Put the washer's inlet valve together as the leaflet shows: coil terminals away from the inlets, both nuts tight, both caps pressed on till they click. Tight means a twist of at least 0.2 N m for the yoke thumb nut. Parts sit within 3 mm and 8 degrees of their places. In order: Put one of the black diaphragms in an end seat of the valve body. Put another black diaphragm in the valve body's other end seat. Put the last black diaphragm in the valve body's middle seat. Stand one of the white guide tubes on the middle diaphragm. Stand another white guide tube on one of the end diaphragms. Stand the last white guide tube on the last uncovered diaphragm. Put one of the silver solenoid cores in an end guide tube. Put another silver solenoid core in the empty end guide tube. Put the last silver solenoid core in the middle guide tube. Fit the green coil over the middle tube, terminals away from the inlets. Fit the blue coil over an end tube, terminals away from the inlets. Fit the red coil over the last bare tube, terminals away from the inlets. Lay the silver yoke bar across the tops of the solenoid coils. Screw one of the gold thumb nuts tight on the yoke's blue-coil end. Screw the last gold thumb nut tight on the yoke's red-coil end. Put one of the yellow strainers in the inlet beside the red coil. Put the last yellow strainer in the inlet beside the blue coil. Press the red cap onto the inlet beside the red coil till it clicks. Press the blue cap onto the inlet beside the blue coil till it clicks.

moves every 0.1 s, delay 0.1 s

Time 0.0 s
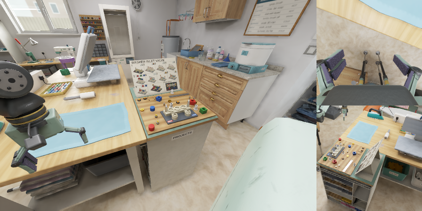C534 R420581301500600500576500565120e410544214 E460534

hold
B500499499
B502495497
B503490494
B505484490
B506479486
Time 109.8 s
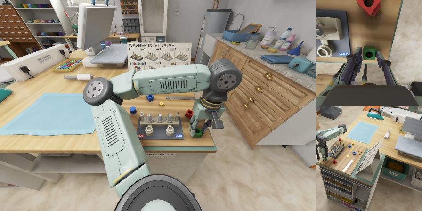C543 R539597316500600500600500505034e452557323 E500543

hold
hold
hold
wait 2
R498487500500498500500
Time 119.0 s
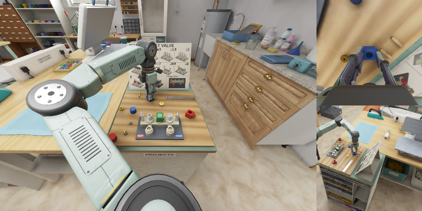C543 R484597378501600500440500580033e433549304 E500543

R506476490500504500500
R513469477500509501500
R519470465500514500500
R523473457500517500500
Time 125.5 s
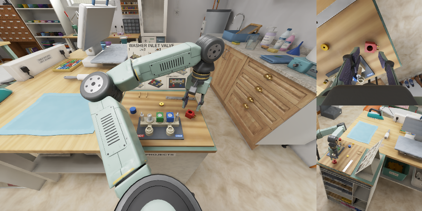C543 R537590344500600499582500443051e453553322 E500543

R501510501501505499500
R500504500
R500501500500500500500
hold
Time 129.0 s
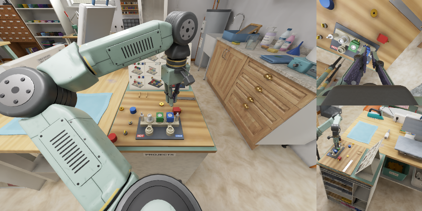C543 R509573337501600500581499558004e433537294 E500543

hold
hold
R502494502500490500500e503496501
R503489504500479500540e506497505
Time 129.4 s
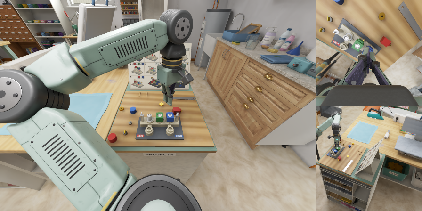C543 R508572337501600501576499565000e432536293 E500543

R506493507500466500540e507502511
R508501509500457500540e507504513
R509506510500452500540e507502511
R509508510500451500538e507501510
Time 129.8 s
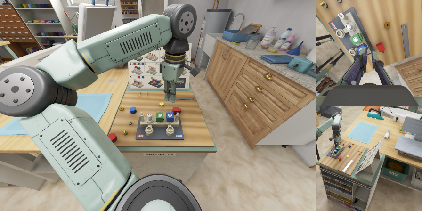C543 R511571340500600501527499596021e435537297 E500543

R509510510500450500500e507502510
R509513510500449500500e506503510
R509514510500451500500e505505510
R508515510500449500500e505510513
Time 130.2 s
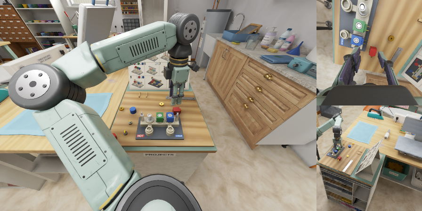C543 R515577345500600500456500590051e438538302 E500543

R508516510500450500500e505508511
R509518510500450499500e505508511
R509518509501453500500e504507509
R507518508501457500500e503509509
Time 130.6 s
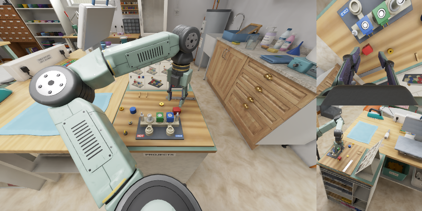C543 R519585349500600500405500531051e441541307 E500543

R506516507500465500500e503505506
R505515506500472499500e502500502
R503512504500482500500e500502502
R501509502500491500500e499507504
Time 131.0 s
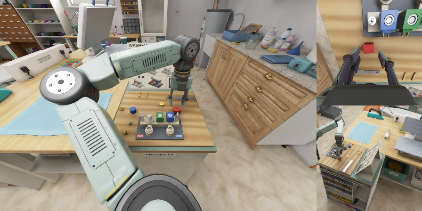C543 R521591351500600500400500496051e442543309 E500543

Re498507503
R500502500500499500500
hold
hold
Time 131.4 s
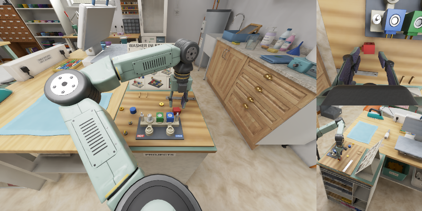C543 R521592351500600500400500494051e442545310 E500543

hold
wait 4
R500500500495500499500
R500501501489500499500
R500504503484500499500
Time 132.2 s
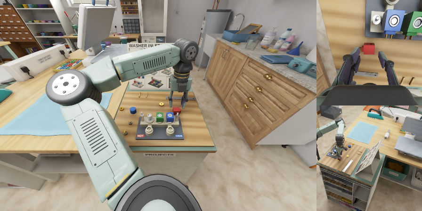C543 R521592352501600492400500494051e443546312 E500543

R500505503482500499500
R500506502483500499500
R500506502486500499500
R500507501491500500500
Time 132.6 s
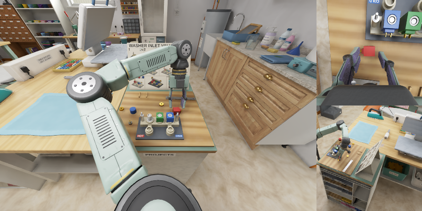C543 R521594353503594467400501494051e448551318 E500543

R500507500
R501506499
R500504500
R500503500
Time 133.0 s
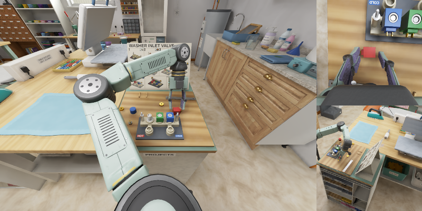C543 R521597353502594466400500494051e448553319 E500543

hold
hold
R500500500500500500460
R500500500500500500460
R500500500500500500460
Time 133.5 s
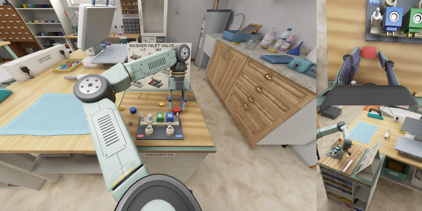C543 R521597353502594466400500494048e448553319 E500543

R500500500500500500460
R500500500500500500463
hold
hold
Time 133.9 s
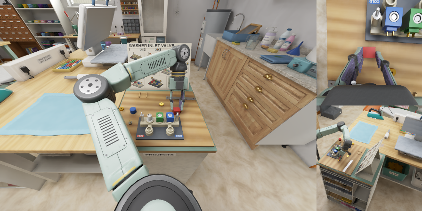C543 R521597353502594466400500494034e448553319 E500543

hold
R501495501502500500500
R502491501504500500500
R504489501508500500500
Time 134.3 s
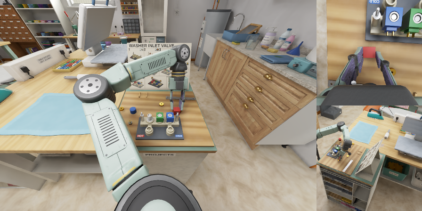C543 R521596353502595468400500494034e448551318 E500543

R505491502512500501500
R507493503515500501500
R509494503517500501500
R510495503520500501500
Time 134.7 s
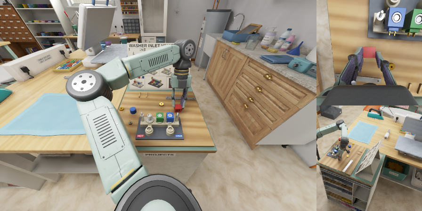C543 R523592354501599485400500494034e447546315 E500543

R510496504522500501500e493495492
R511498504524500501500e493504497
R512500504524500501500e495509501
R512501504524500501500e498508502
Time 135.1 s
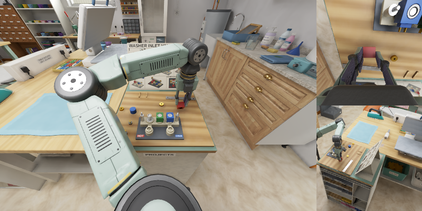C543 R528591355499598518400500494034e445546313 E500543

R512501505524500501500e500503501
R511503505524500501500e502507505
R511504504523500501500e504507507
R511505504521500501500e507500506
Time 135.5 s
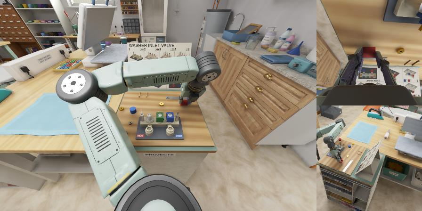C543 R533592357497586551400500494033e445548315 E500543

R509506503519500501500e509495504
R508506503516500501500e508503508
R506506502513500501500e508514512
R504506502509500501500
